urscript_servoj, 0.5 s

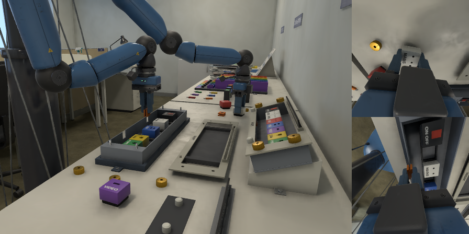R joints -55 4 107 0 -111 -35, 293 91 875, 0 0 -100, 100 0 0, 13. L joints 19 38 48 0 -86 -33, 612 402 829, -1 0 -100, -24 -97 0, 44. Torso joints 713. Base. Camera 664 -804 1118, -27 92 -27, 96 28 2
servoj([-0.9661, 0.0734, 1.8687, -0.0041, -1.9395, -0.6028]) # right
rq_move(220) # right
servoj([0.3368, 0.6591, 0.8366, -0.0016, -1.5039, -0.5759]) # left
rq_move(137) # left
set_torso([0.713])
set_base([0.000, 0.000, 0.0000])

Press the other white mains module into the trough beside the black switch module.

servoj([-0.9664, 0.0721, 1.8516, -0.0038, -1.9217, -0.6023]) # right
rq_move(230) # right
servoj([0.3376, 0.6589, 0.8322, -0.0002, -1.4961, -0.5770]) # left
rq_move(163) # left
